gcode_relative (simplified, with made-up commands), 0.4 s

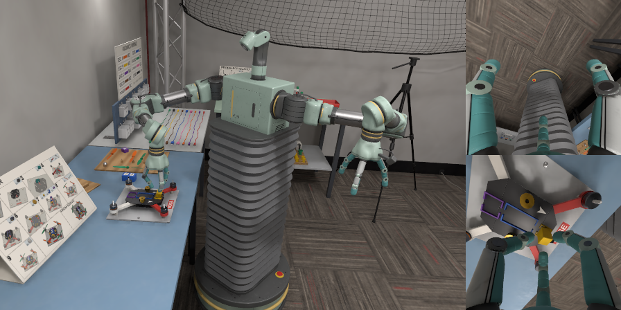R 477 -132 96, -1 0 -100, -63 78 0, 36, tips 0 -26 147, 23 13 146, -23 13 146. L 204 579 304, 0 0 -100, 99 15 0, 142, tips 0 82 147, 71 -41 147, -71 -41 147. Base. Camera 1245 873 810, -71 -57 -41, -65 76 6

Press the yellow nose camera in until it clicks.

T1 G91 G1 X0.0 Y0.0 Z0.0 A0.0 B0.0 C0.0 S23.3
T1 M100 (thumb) 0.0 7.3 0.0
T1 M100 (index) -5.2 -3.6 0.1
T1 M100 (middle) 4.6 -2.2 0.0
